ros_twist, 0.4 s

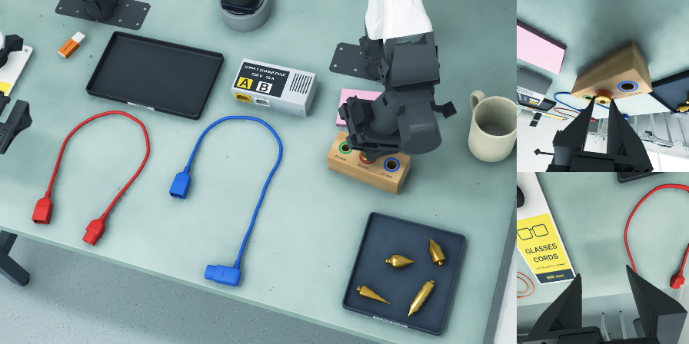R 397 -296 116, -1 -3 -100, -1 100 -3, 75. L 274 334 70, 26 -50 -83, 87 50 -3, 26. Camera 889 510 1271, -39 -26 -89, -32 94 -13

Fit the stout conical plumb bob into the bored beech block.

right_twist: {linear: {x: 0.000, y: 0.000, z: 0.000}, angular: {x: 0.00, y: 0.00, z: 0.00}}
right_gripper: {position: 0.075}
left_twist: {linear: {x: 0.000, y: -0.001, z: -0.004}, angular: {x: -0.01, y: -0.01, z: 0.00}}
left_gripper: {position: 0.041}
